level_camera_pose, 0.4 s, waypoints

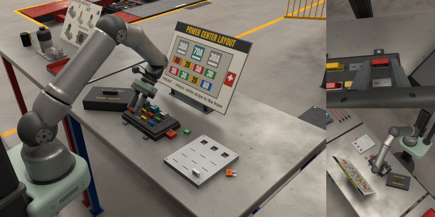R -164 713 1119, -53 71 -46, -65 1 76, 35. Base. Camera 767, -3 54 84, 100 5 0
R459678530447571454435501576035 B500500500

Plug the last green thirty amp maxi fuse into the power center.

R461673530448573455438504578035
